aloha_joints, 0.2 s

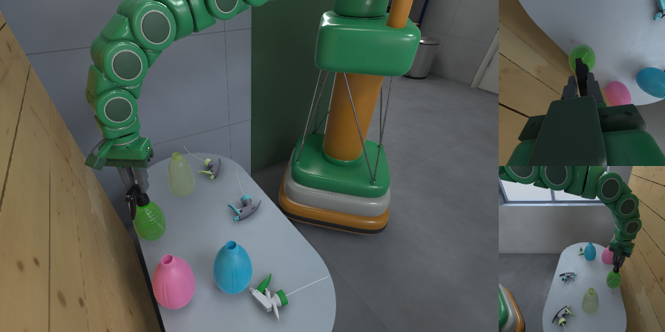R joints -66 33 6 1 2 25 131, 508 709 180, 0 0 -100, -98 -22 0, 22. Camera 113 1118 619, 22 -77 -60, -96 -27 0
[-1.148, 0.581, 0.102, 0.022, 0.035, 0.436, 2.285, 0.24]

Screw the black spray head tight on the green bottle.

[-1.147, 0.583, 0.102, 0.020, 0.036, 0.437, 2.286, 0.50]
